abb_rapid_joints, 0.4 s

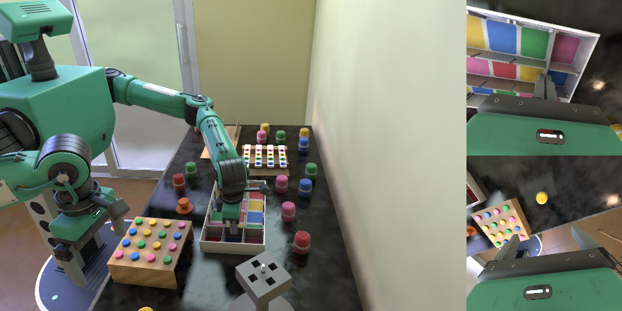R joints 113 71 -101 109 101 -98 38, 507 -415 241, 0 0 -100, 0 -100 0, 110. L joints 81 -3 -90 56 82 -85 68, 675 -95 36, 1 0 -100, 17 -99 0, 2. Torso joints 480. Base. Camera 873 -715 684, -25 82 -51, 96 28 -4
T_ROB_R: MoveAbsJ [113.2,71.4,-100.8,109.2,100.6,-98.2,37.9], vmax, fine, tool0;
T_ROB_R: g_MoveTo 110.0;
T_ROB_L: MoveAbsJ [81.1,-2.8,-90.2,55.5,82.0,-84.7,68.4], vmax, fine, tool0;
T_ROB_L: g_MoveTo 2.0;
Set_torso [479.8];
Set_base [0.0,0.0,0.0];

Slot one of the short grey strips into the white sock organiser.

T_ROB_R: MoveAbsJ [113.4,71.4,-100.7,109.3,100.8,-98.4,38.0], vmax, fine, tool0;
T_ROB_L: MoveAbsJ [81.0,-2.3,-90.0,56.7,81.6,-84.9,69.6], vmax, fine, tool0;
T_ROB_L: g_MoveTo 23.0;
Set_torso [478.4];
